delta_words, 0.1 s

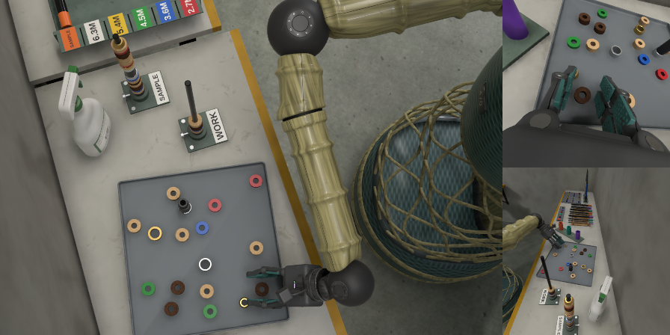R 52 1334 66, -71 71 -1, -1 0 100, 44. Camera 1371, 2 97 24, 100 -2 0

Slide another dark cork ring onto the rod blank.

R right 0 close 40
